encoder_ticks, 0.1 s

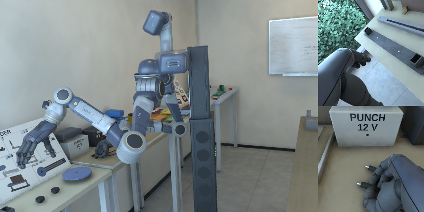R joints -2 -8 -14 99 -24 -47 76, 478 -112 -2, 36 40 -84, 77 -64 2, 0, tips 18 34 106, 19 56 108, 6 43 72, -10 40 64, -21 39 58. L joints 79 58 -56 102 29 -98 47, 444 511 242, 7 0 -100, -58 -81 -4, 96, tips 15 12 123, 21 -106 124, 4 -106 125, -13 -107 122, -28 -104 102. Torso joints 590. Base. Camera -167 1441 610, 17 -96 -20, -98 -16 -7
2021,1960,1887,3172,1779,1515,2909,0,18,34,106,19,56,108,6,43,72,-10,40,64,-21,39,58,2944,2711,1413,3207,2373,933,2581,96,15,12,123,21,-106,124,4,-106,125,-13,-107,122,-28,-104,102,590,0,0,2048

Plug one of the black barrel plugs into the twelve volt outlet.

2021,1963,1883,3184,1782,1493,2920,0,18,40,104,19,50,105,6,43,69,-10,40,61,-21,40,55,2944,2711,1413,3207,2373,933,2580,96,15,12,123,21,-106,124,4,-106,125,-13,-107,122,-28,-104,102,590,0,0,2048
